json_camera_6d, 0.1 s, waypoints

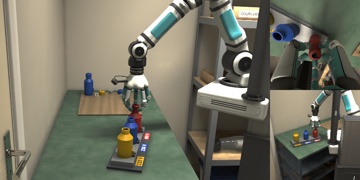R 1 73 1317, -4 96 27, 60 -20 78, 47, tips 0 -32 147, 30 -10 147, 18 26 147, -18 26 147, -30 -10 147. Base. Camera 581, 4 -96 -27
{"arm": {"position": [0.001, 0.073, 1.317], "rotation": [-0.800, -0.195, 0.567, 0.598, -0.196, 0.777], "gripper": 0.047, "thumb": [0.000, -0.032, 0.147], "index": [0.030, -0.010, 0.147], "middle": [0.018, 0.026, 0.147], "ring": [-0.018, 0.026, 0.147], "little": [-0.030, -0.010, 0.147]}, "base": [0.000, 0.000, 0.000]}

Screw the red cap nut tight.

{"arm": {"position": [0.001, 0.072, 1.317], "rotation": [-0.985, -0.084, 0.153, 0.170, -0.265, 0.949], "gripper": 0.046, "thumb": [0.000, -0.031, 0.146], "index": [0.030, -0.010, 0.147], "middle": [0.019, 0.026, 0.147], "ring": [-0.018, 0.025, 0.147], "little": [-0.030, -0.010, 0.147]}, "base": [0.000, 0.000, 0.000]}
